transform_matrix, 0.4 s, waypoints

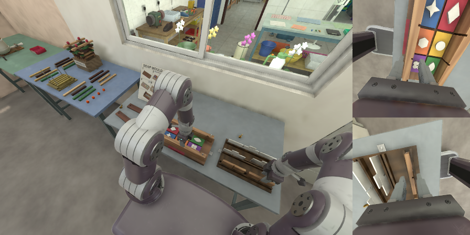R 404 -282 82, 0 0 -100, -100 0 0, 30. L 373 178 115, 1 -1 -100, 100 -1 1, 40. Base. Camera 9 36 836, 55 30 -78, 47 -88 0
right matrix: 0.000 -1.000 -0.003 0.404 -1.000 0.000 0.001 -0.282 -0.001 0.003 -1.000 0.082; gripper: 0.030
left matrix: 0.006 1.000 0.008 0.373 1.000 -0.006 -0.006 0.178 -0.006 0.008 -1.000 0.115; gripper: 0.040
base: 0.000 0.000 0.000

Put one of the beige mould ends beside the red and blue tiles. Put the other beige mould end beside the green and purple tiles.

right matrix: 0.000 -1.000 -0.003 0.404 -1.000 0.000 0.002 -0.283 -0.002 0.003 -1.000 0.081
left matrix: 0.006 1.000 0.007 0.389 1.000 -0.006 -0.006 0.013 -0.006 0.007 -1.000 0.119; gripper: 0.030
